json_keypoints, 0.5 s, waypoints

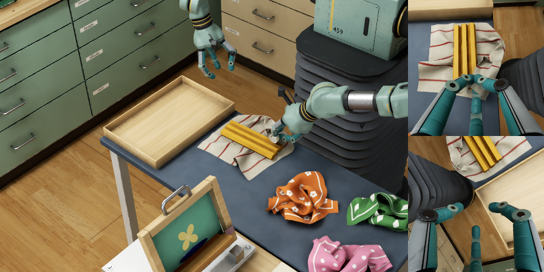R 402 -270 140, -6 34 -94, 46 -83 -33, 54, tips 0 -35 146, 30 18 147, -30 17 147. L 450 -3 62, 3 -62 -79, -88 -39 27, 0, tips 0 3 146, 3 -6 148, -9 -4 146. Base. Camera 1609 851 1324, -53 -53 -66, -68 74 -5
{"right": {"points": [408.5, -310.6, 252.5, 384.7, -239.2, 151.9, 418.7, -300.4, 127.7], "thumb": [0.0, -35.1, 146.5], "index": [30.5, 17.5, 146.5], "middle": [-30.2, 17.4, 146.7]}, "left": {"points": [446.1, 70.8, 156.8, 441.2, -6.9, 65.0, 458.8, 0.9, 59.5], "thumb": [0.0, 3.2, 145.8], "index": [3.1, -5.9, 148.1], "middle": [-9.3, -3.7, 145.7]}, "base": [0.0, 0.0, 0.000]}

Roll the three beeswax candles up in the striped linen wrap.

{"right": {"points": [408.9, -310.7, 252.6, 385.0, -239.3, 152.1, 419.1, -300.6, 127.9], "thumb": [0.0, -35.2, 146.4], "index": [30.6, 17.5, 146.5], "middle": [-30.7, 17.2, 146.6]}, "left": {"points": [413.4, 79.4, 172.5, 396.9, -8.1, 85.1, 458.9, 18.7, 73.4], "thumb": [0.0, -26.8, 122.1], "index": [-33.8, 19.7, 106.3], "middle": [27.1, 15.5, 111.3]}, "base": [0.6, 0.0, 0.000]}
